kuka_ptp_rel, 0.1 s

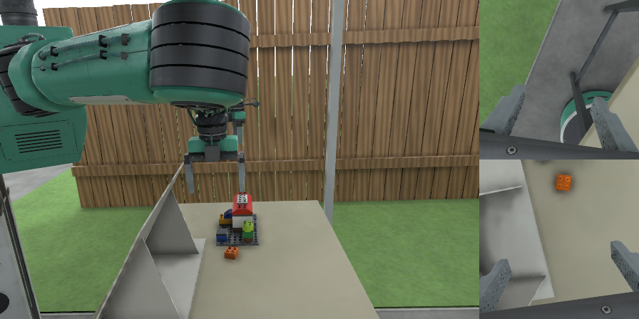R joints 101 69 -113 136 -98 78 8, 394 -291 240, 1 0 -100, 86 -51 1, 110. L joints 92 27 -109 64 100 -75 -161, 743 223 212, -1 0 -100, -28 -96 0, 73. Torso joints 707. Base. Camera 95 -943 521, 47 84 -29, 87 -50 -4

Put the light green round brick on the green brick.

END
